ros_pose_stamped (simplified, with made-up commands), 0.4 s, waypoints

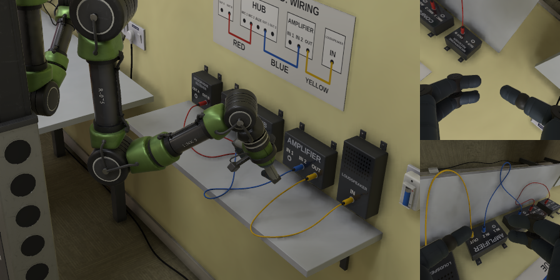R 390 -376 203, 37 52 -77, -19 86 48, 45, tips 0 -32 129, 12 31 131, -12 30 131. L 412 392 257, 72 -22 -66, -23 82 -53, 24, tips 0 22 129, 12 -20 131, -12 -20 131. Base. Camera -494 -1432 1070, 50 71 -50, 82 -57 1
right_pose: {position: {x: 0.3898, y: -0.3762, z: 0.2033}, orientation: {x: -0.043, y: 0.940, z: 0.265, w: 0.211}}
right_gripper: {position: 0.0454}
right_thumb: {thumb_x: 0.0000, thumb_y: -0.0319, thumb_z: 0.1292}
right_index: {index_x: 0.0115, index_y: 0.0309, index_z: 0.1306}
right_middle: {middle_x: -0.0115, middle_y: 0.0302, middle_z: 0.1306}
left_pose: {position: {x: 0.4124, y: 0.3918, z: 0.2565}, orientation: {x: -0.215, y: 0.885, z: -0.211, w: 0.356}}
left_gripper: {position: 0.0243}
left_thumb: {thumb_x: 0.0000, thumb_y: 0.0215, thumb_z: 0.1295}
left_index: {index_x: 0.0115, index_y: -0.0195, index_z: 0.1307}
left_middle: {middle_x: -0.0115, middle_y: -0.0202, middle_z: 0.1306}
base: {forward: 0.0000, left: 0.0000, turn_left: 0.000}

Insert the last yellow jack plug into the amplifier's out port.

finished: true
